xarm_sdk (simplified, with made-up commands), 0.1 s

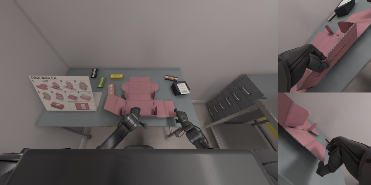R 366 -269 65, 42 6 -91, 90 12 43, 29, tips 13 11 91, 13 67 91, 5 37 62, -8 34 56, -18 33 50. L 357 10 97, 4 0 -100, -98 21 -4, 0, tips 13 -31 104, 18 -42 105, 3 -40 103, -10 -37 101, -24 -40 92. Base. Head 0 56. Camera 122 -1 735, 56 0 -83, 0 -100 0
right.set_servo_cartesian([366.3, -269.3, 65.4, 154.8, -0.2, 97.5])
right.set_gripper_position(306)
right.move_thumb(13.3, 10.5, 90.6)
right.move_index(13.1, 67.5, 91.2)
right.move_middle(5.1, 36.7, 62.4)
right.move_ring(-8.4, 34.0, 55.7)
right.move_little(-18.3, 32.9, 49.9)
left.set_servo_cartesian([357.3, 9.9, 96.9, -177.8, 0.6, -102.0])
left.set_gripper_position(0)
left.move_thumb(12.8, -31.1, 104.0)
left.move_index(17.6, -42.2, 105.4)
left.move_middle(3.1, -39.9, 103.0)
left.move_ring(-9.9, -37.1, 100.9)
left.move_little(-23.6, -40.2, 92.1)
base.move(0.0, 0.0, 0.0)
head.move(0.0, 55.9)

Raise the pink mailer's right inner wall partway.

right.set_servo_cartesian([365.7, -269.9, 62.2, 155.0, -0.1, 97.4])
right.set_gripper_position(302)
right.move_thumb(13.9, 10.7, 90.3)
right.move_index(13.2, 67.1, 91.0)
right.move_middle(5.1, 36.7, 62.5)
right.move_ring(-8.4, 34.0, 55.8)
right.move_little(-18.0, 32.9, 50.3)
left.set_servo_cartesian([357.3, 9.7, 97.1, -177.8, 0.6, -102.0])
left.move_thumb(14.2, -57.1, 91.0)
left.move_index(15.9, -26.0, 97.4)
left.move_middle(4.5, -34.8, 99.9)
left.move_ring(-9.1, -34.1, 99.0)
left.move_little(-23.5, -40.2, 92.1)
base.move(-0.1, -0.1, 0.0)
